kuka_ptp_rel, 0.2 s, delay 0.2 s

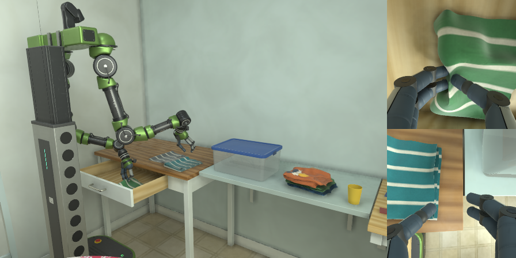R joints 34 6 102 38 -108 53, 511 -411 921, 40 -13 -90, 8 -98 18, 45, tips 0 -32 145, 12 30 147, -12 31 147. L joints -46 -8 82 36 -50 118, 292 -67 710, 0 1 -100, 0 -100 -1, 1, tips 0 7 141, 12 -11 145, -12 -10 145. Torso joints 697. Base. Camera -814 -1507 1400, 77 61 -20, 62 -79 -2

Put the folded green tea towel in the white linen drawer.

R: GRIP(45.4)
L: PTP_REL {A1 -0.09, A2 0.25, A3 -0.48, A4 0.09, A5 0.24, A6 -0.09}
L: GRIP(0.0)
